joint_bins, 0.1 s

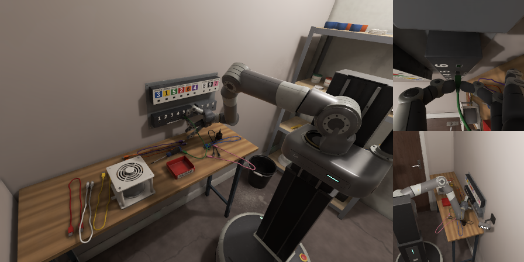R joints 72 80 -34 92 97 127 -12, 193 -680 986, 81 -58 -6, -4 5 -100, 7, tips 0 -17 157, 30 112 167, 0 13 160, -30 126 155. Torso joints 904. Base. Camera 784 146 1562, -53 -64 -55, -80 60 7

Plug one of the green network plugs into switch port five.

128 128 128 128 128 128 128 0 128 128 128 128 128 128 128 128 128 128 128 128 128 128 128 128
